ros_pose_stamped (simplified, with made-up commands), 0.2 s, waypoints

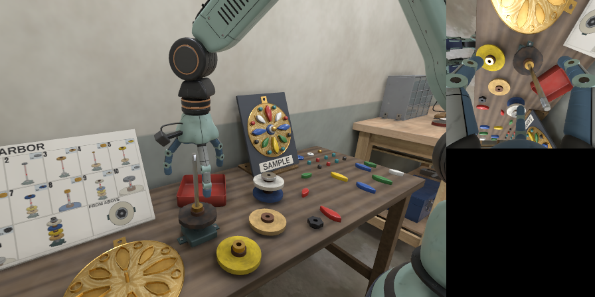R 372 246 215, 9 -2 -100, 98 -18 10, 134, tips 0 -75 147, 65 38 147, -65 37 146. Base. Camera -69 425 440, 82 -46 -33, -49 -87 -1
pose: {position: {x: 0.3725, y: 0.2463, z: 0.2146}, orientation: {x: 0.766, y: 0.641, z: 0.030, w: 0.038}}
gripper: {position: 0.1341}
thumb: {thumb_x: 0.0000, thumb_y: -0.0751, thumb_z: 0.1465}
index: {index_x: 0.0652, index_y: 0.0376, index_z: 0.1468}
middle: {middle_x: -0.0648, middle_y: 0.0374, middle_z: 0.1464}
base: {forward: 0.0000, left: 0.0000, turn_left: 0.000}

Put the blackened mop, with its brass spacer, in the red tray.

pose: {position: {x: 0.3725, y: 0.2463, z: 0.1246}, orientation: {x: 0.766, y: 0.641, z: 0.032, w: 0.038}}
gripper: {position: 0.1343}
thumb: {thumb_x: 0.0000, thumb_y: -0.0750, thumb_z: 0.1466}
index: {index_x: 0.0650, index_y: 0.0373, index_z: 0.1469}
middle: {middle_x: -0.0649, middle_y: 0.0374, middle_z: 0.1463}
base: {forward: -0.0009, left: 0.0001, turn_left: 0.000}
